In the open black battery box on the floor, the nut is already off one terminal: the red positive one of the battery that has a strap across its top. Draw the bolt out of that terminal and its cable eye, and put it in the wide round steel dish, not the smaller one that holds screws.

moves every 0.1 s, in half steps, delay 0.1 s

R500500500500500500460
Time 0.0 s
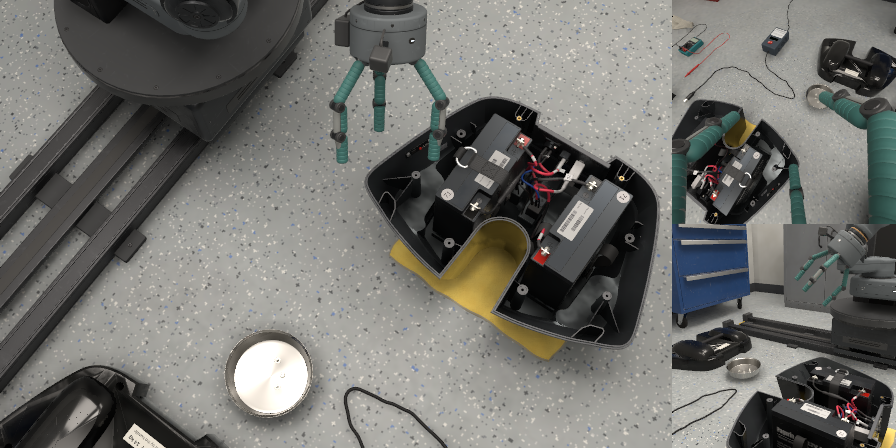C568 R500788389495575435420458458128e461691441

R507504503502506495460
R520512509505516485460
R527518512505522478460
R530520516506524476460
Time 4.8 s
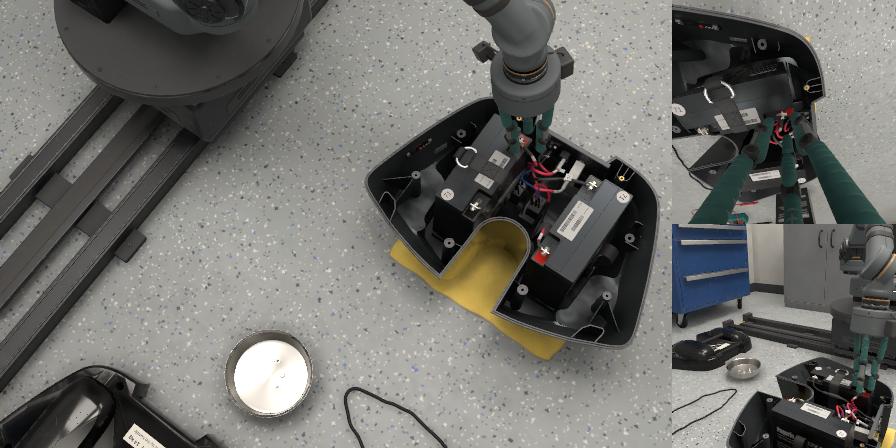C568 R558838415514599490511509599031e505725433

R499514502
R500512504
R502508505
R504502506
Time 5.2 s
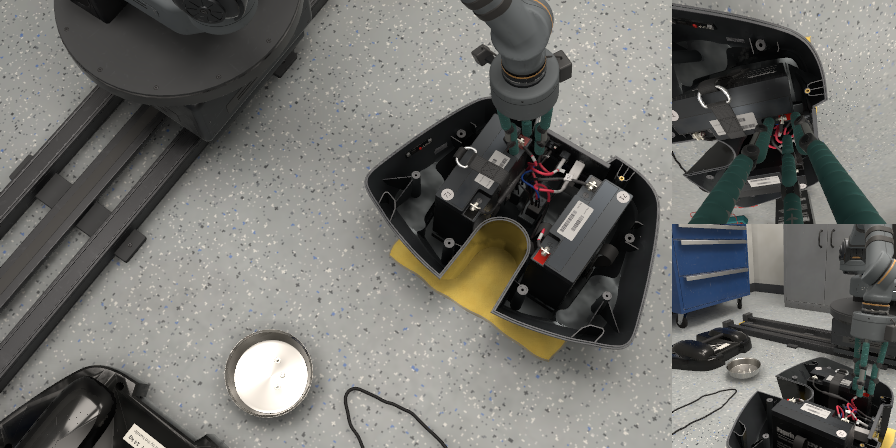C568 R558841416514599490511509599031e506727433

R505500509
R507500510
R505500509
R504500506
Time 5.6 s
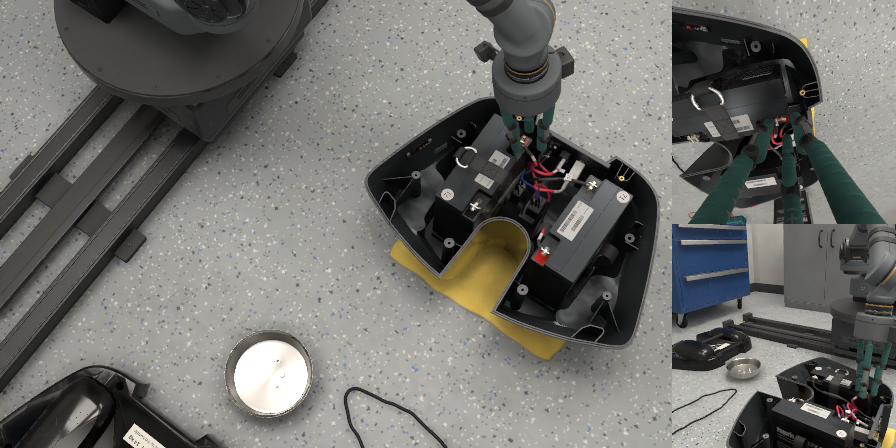C568 R559841418514598490511509599031e506727434

hold
R501498498
R500496496
R498490495497500503500
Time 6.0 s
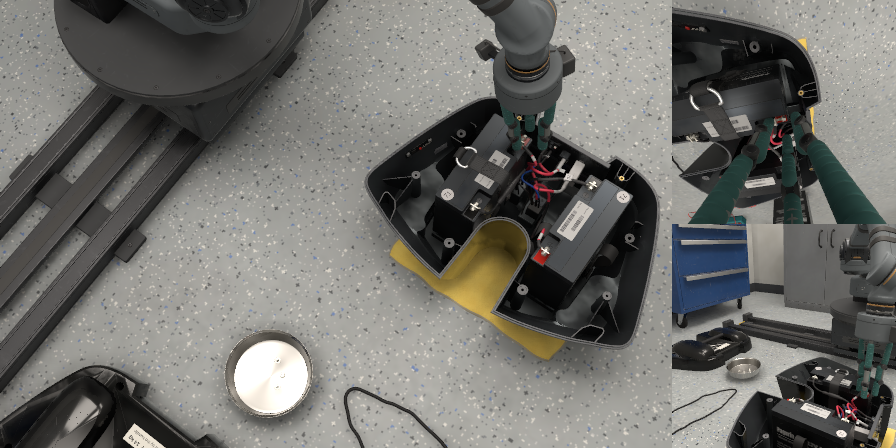C568 R559841418514599490511509599032e507727434

R499486497491502511500
R503488503485502520500
R506494507480504526500
R505500509476504529500
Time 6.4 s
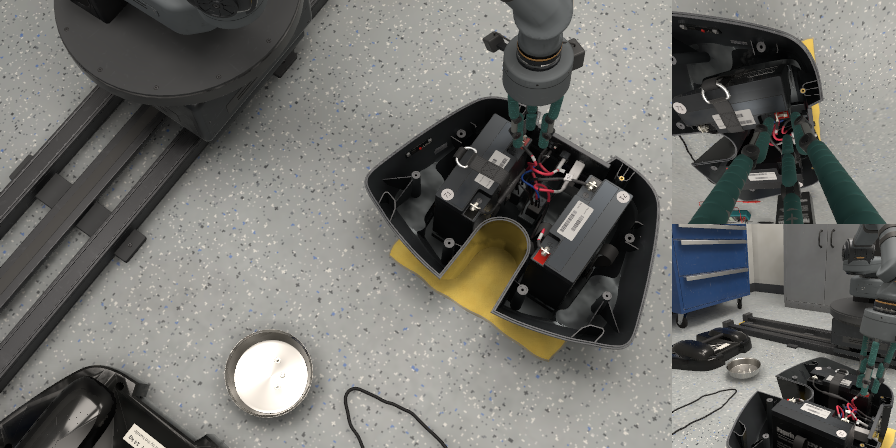C568 R560839418504598482510517598031e510727437

R504504511476504531500
R503506508476504529500
R503508508476502529500
R503508508481502524500
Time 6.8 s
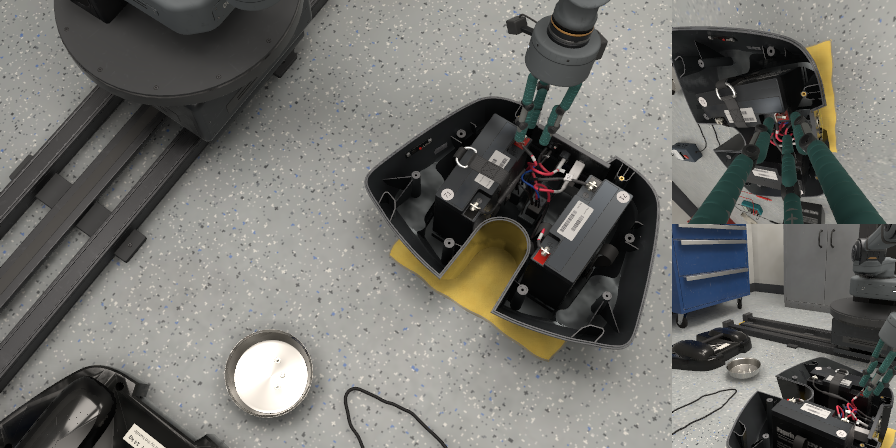C568 R560839420482592467507535593031e523737448

R503506508483502519500
R499504502488502512500
R499504502492500508500
R501500498497500503500
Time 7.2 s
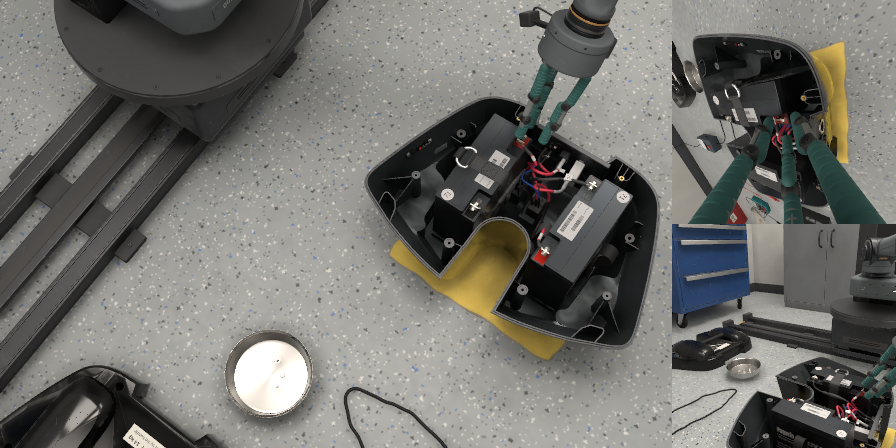C568 R561840421470585458503545589031e531749457

hold
hold
hold
R500502500500500500486
R498504499
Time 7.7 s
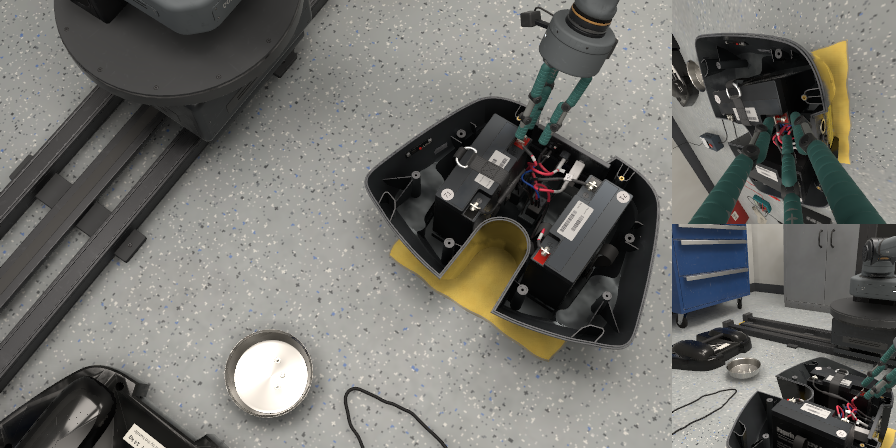C568 R561840421469585457503546589031e531750458

R498504499
R499506497
R497508497
R497508497
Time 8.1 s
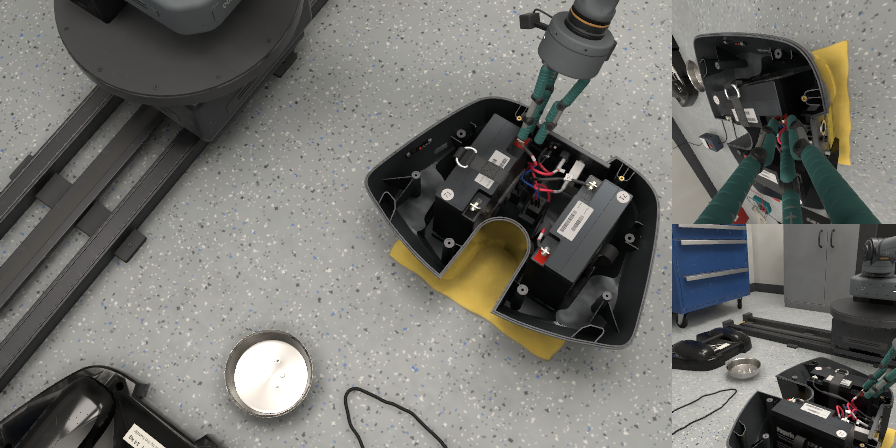C568 R560842421469585457503546589017e531751457

R499506497
R499504497
R497504497
R500500500
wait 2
